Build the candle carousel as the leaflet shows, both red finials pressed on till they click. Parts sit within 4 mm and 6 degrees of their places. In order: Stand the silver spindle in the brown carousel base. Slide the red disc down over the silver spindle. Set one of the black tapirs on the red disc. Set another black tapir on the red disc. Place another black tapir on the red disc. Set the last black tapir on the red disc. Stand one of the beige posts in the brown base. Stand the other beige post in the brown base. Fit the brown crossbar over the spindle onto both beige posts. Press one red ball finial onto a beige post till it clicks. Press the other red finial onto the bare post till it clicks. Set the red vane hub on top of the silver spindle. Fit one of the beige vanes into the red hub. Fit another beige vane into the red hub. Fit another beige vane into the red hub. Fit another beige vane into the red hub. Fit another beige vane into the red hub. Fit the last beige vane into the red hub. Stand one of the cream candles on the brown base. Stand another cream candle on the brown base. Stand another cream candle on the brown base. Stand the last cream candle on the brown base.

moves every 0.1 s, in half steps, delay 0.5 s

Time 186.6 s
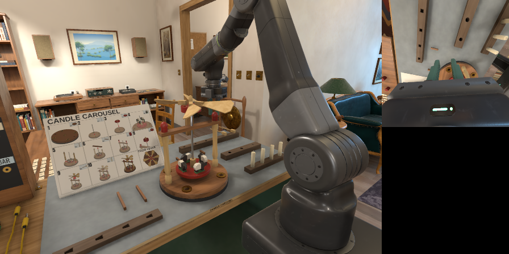C518 R526562482500600503586501449027e546460400

R531552581504444500500
R531550581504450500500
R533548582504458500500
R535544584504466500500
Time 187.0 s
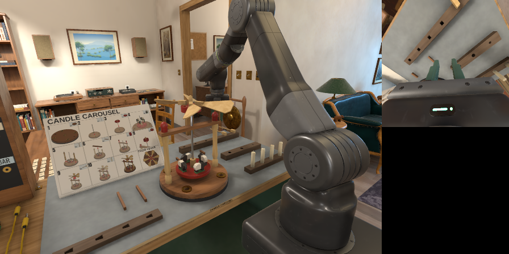C518 R532574499499600506600501502030e545471415

R533534571502474501500
R529524551502480501500
R518512528503488499500
R506502509
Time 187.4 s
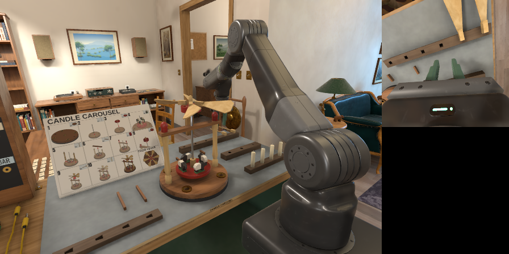C518 R539586518496600508592501540030e548486430

hold
hold
hold
hold
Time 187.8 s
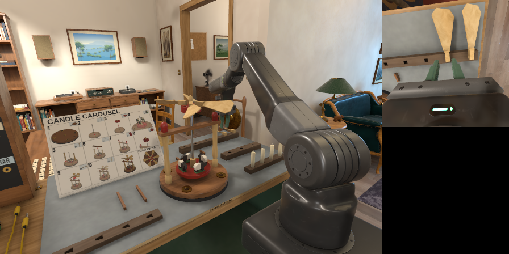C518 R545592530494600508584501554030e551498440

hold
R498498496
hold
R499496494
hold
R499498497
R499502497
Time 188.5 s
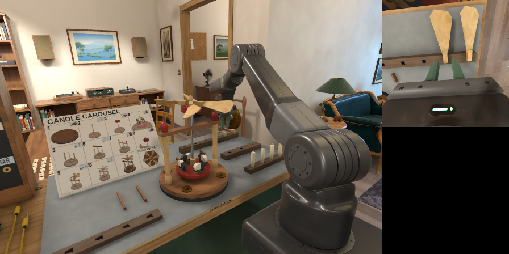C518 R545592530495600508584500554030e551498440

R501516498
R500530500499498502500
R499538502
R499534502
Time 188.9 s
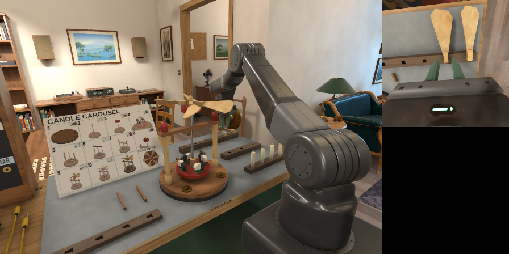C518 R545592530495600508584500554030e550498439

R498524499
R499514497503500499470
R498504499
R498498499500500500500
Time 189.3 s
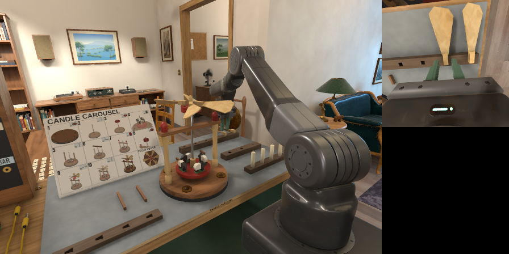C518 R545598531494600507584501555030e550501441

R499498497
hold
hold
R499496497
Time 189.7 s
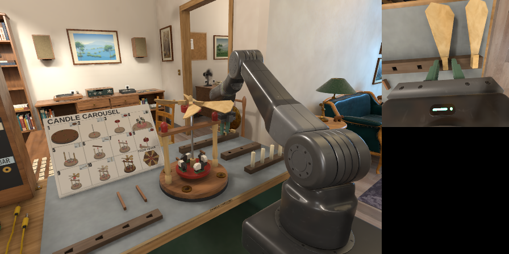C518 R545602531494599509584500555030e550503442

R499484497
R498472499
R498462499
R495460492
R490440479500496500500
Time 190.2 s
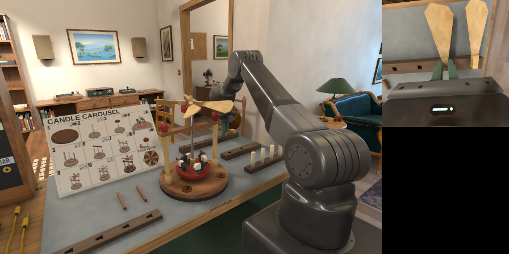C518 R545602531494599508584501555012e550503442

R485420464500492500500
R479410451500488500500
R472408447500486500500
R467410444500482500500
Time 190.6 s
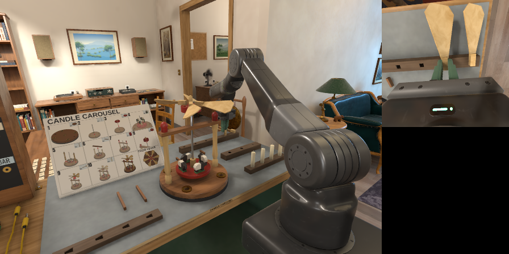C518 R545596531494599508584501555012e550500441

R463414439500478500500
R461416438500474500500
R458418435500472500500
R456422432499468502500
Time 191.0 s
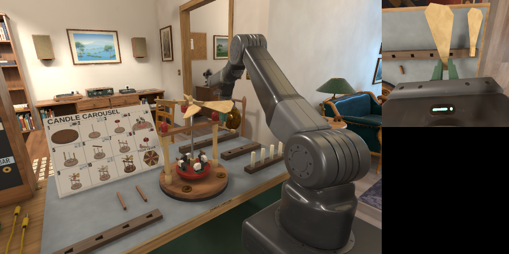C518 R541579523493599508580501560012e549485430

R452424430501464503500
R451428428502460501500
R450432426500458500500
R448436425499454502500
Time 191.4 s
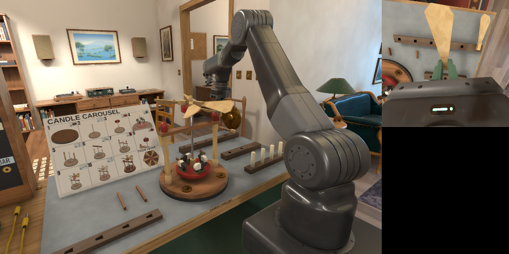C518 R533560510492599507568500573012e548471417

R449438423499452502500
R449442420499454502500
R446446416501454503500
R449450413501454503500
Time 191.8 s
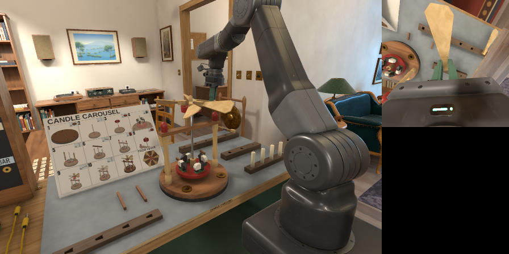C518 R522544495489599506544500590012e547461402

R450454411499456502500
R451460410499460502500
R453464406499462502500
R458470402499466502500
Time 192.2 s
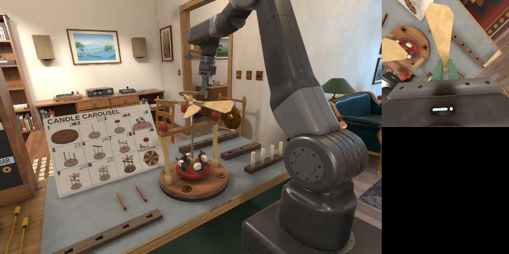C518 R510531478487599501510500599012e547454389

R460476399499470502500
R467488396499474502500
R477500395500478500500
R489516401500482500500
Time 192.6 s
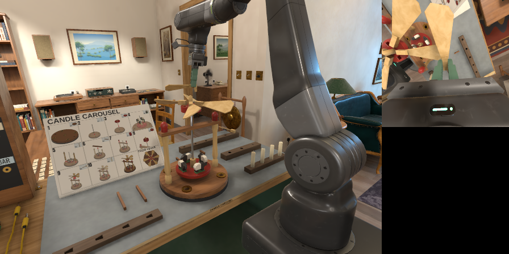C518 R499522459486599497477500597012e548449377

R502532414499486502500
R512542439497490501500
R516538467500492500500
R510522488500496500500
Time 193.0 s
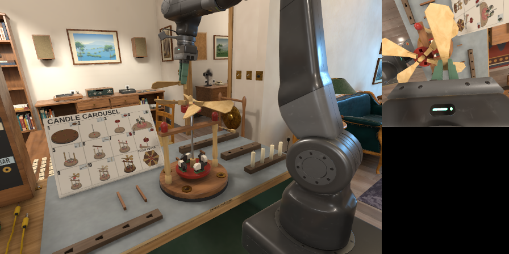C518 R490518436487599494456500590012e553446364

hold
hold
hold
hold
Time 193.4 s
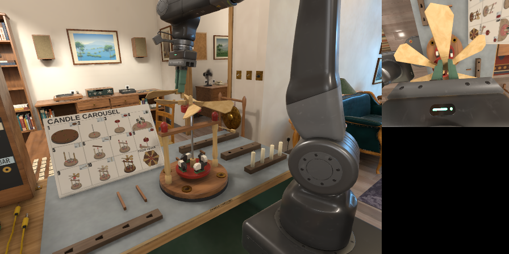C518 R491526420487599492448500585012e558444357

R503500499
R503500502
hold
hold
R501500498
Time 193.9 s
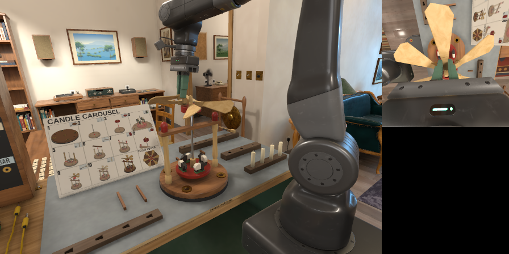C518 R492527419487599492447500585012e558444357

R502506497499500502500
R502510497
R501512498
R501514498
R501516498
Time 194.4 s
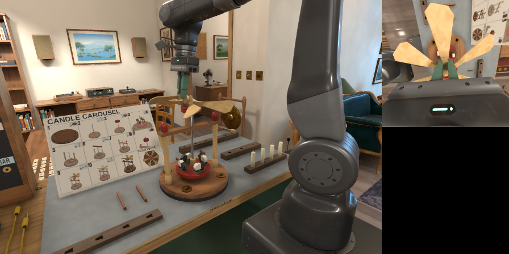C518 R492528420487599492447500585012e558444357

R501516498
R501520498
R501520498
R503512499
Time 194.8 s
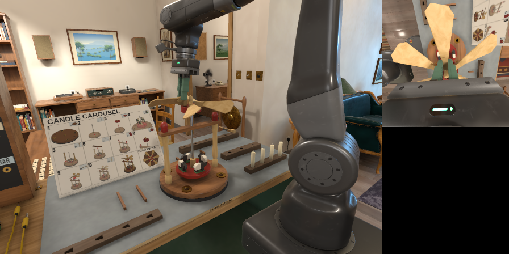C518 R492530419487599492447500585012e558444358

hold
hold
hold
R501504498
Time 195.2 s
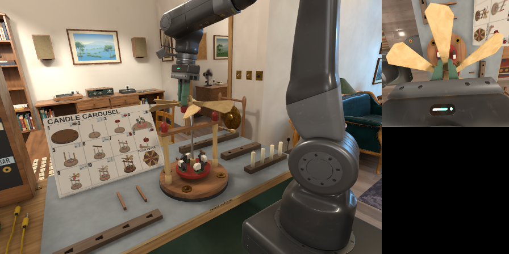C518 R492535419487599492447500585012e557444359

R501502498499502502510
R501502498499502502507
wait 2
R502494501
R505472503
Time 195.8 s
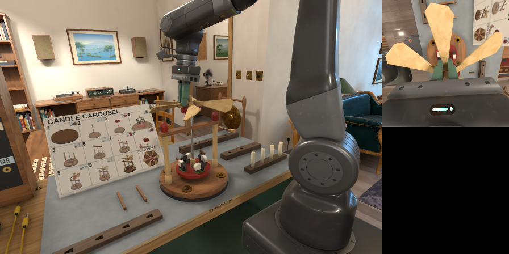C518 R492535419486599492447500585012e557444358

R510450506
R522446521500504500500
R531456541498510499500
R542478565499518497500
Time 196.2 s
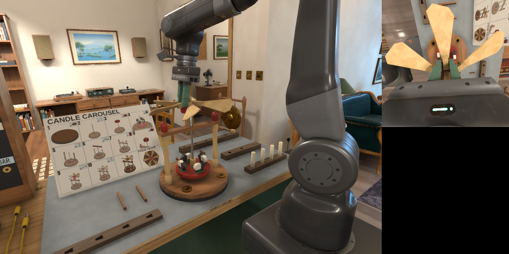C518 R492535419486599492447500585019e557444358

R550500582501524498500
R553518588501530498500
R553532588501536498500
R551542587501544498500
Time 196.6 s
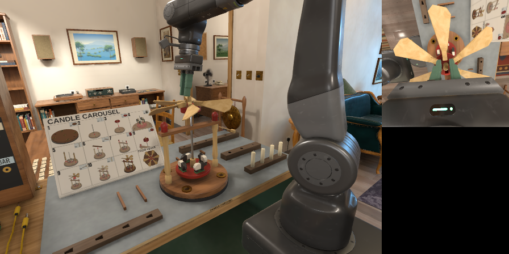C518 R496524424486599492451500587019e559444358

R548546585501550498504
R546550584502554497500
R547552582502558497506
R546554581501560498500
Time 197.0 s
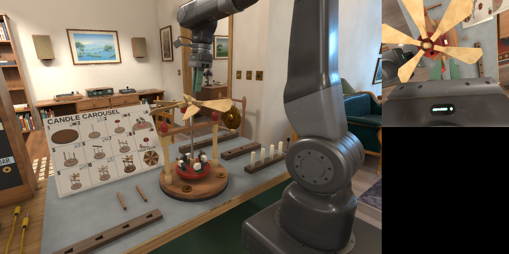C518 R507527443486599495471501596019e557445366

R545554578501560498508
R545556578500558496500
R545556578499556497500
R545556578501550498500
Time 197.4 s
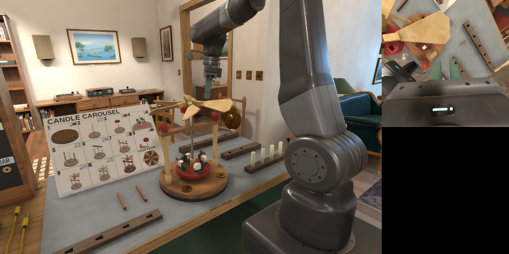C518 R518539462487599501512501599019e554449379

R546556577501544498503
R544556576499538497500
R543556577499532497500
R545554578501526498500
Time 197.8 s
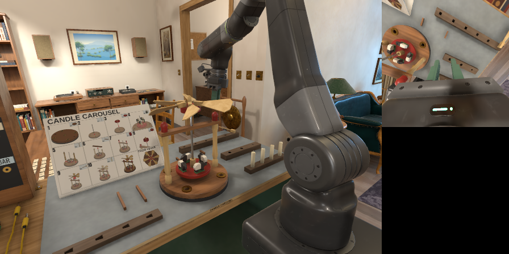C518 R528551480490599505554501584027e551455394

R545552578502522501500
R545552578502516501500
R545552578501508498500
R545552578501504498500
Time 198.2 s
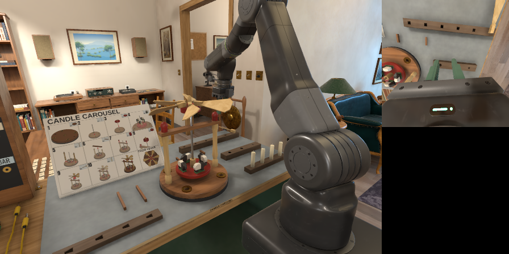C518 R538564498494600507576500565030e551465410

R542550579
R541550578
R538550574
R531542560
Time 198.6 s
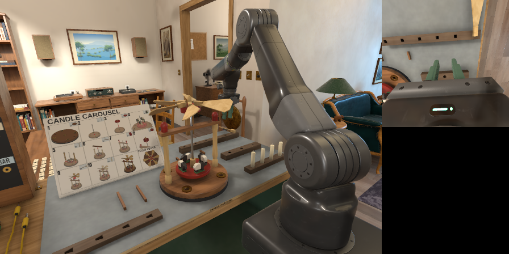C518 R548576516495600508584500555030e553479426

R521530542
R509514520
R502502504
hold
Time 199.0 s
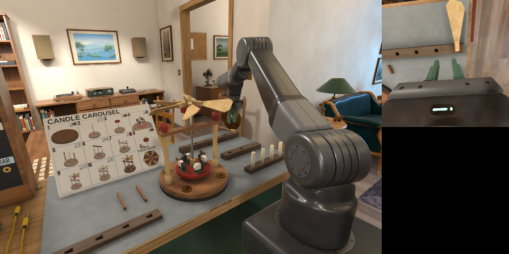C518 R557588533495600508584500554030e557498441

R499498497
R499502497
R498514499
R497528501501500503500
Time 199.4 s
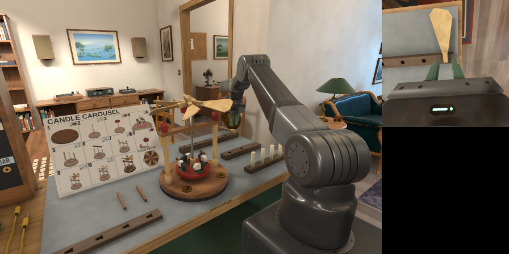C518 R560592540495600508584500554030e558507446

R497534501
R498534499
R497526498
R498518499500498500470
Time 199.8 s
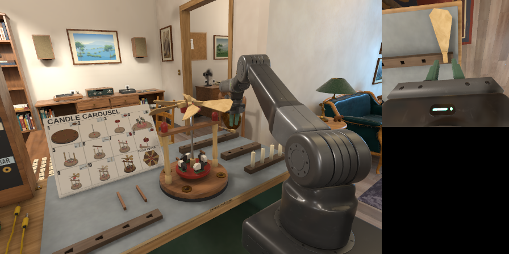C518 R560594540495600508584500554030e558508446

R498506499
hold
hold
hold
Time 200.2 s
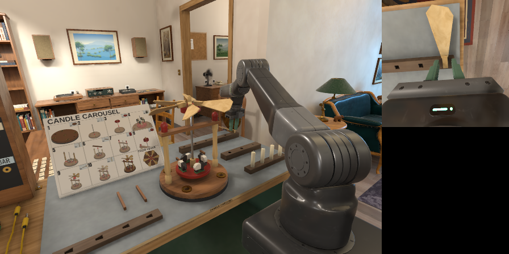C518 R560601540494599508584501554030e558512448

hold
R499496497
R498486499
R498474499
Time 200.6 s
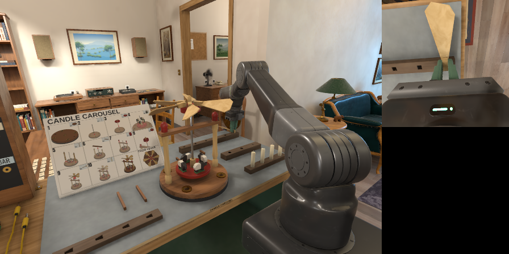C518 R560602540494599508584501555012e558513448

R498466499
R496462495500502500500
R489450476500506500500
R481438455500512500500
R472432435500516500500
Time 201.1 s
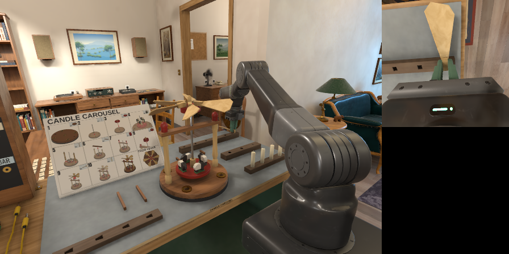C518 R560601540494599508584501555012e558512448

R467436422500520500500
R465440416500524500500
R465444414500526500500
R462448414500530500500
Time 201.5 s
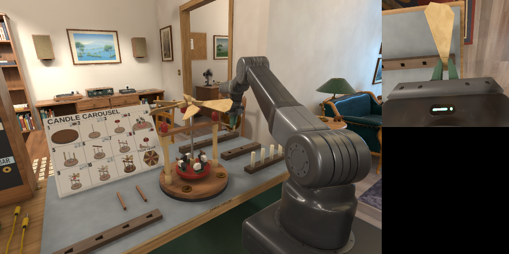C518 R558591538494599508585501552012e557501443

R463450413500536500500
R461450412500542500500
R461450412502544501500
R461452412501546498500
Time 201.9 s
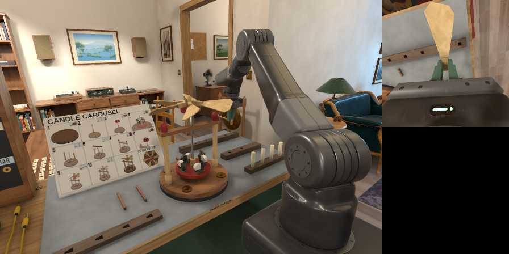C518 R551578521495599510593501537012e554480428

R461452412500550500500
R460452413500552500500
R462452414500552500500
R462450414501550498500
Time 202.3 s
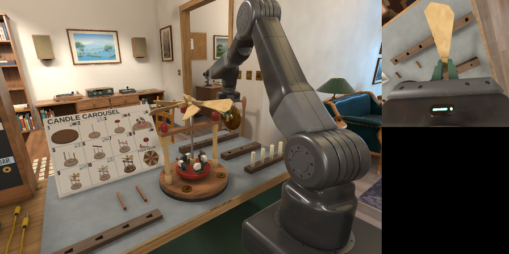C518 R542567502498599512600501509012e551465410

R460448413500548500500
R460448413500544500500
R461448416500542500500
R460446418500538500500
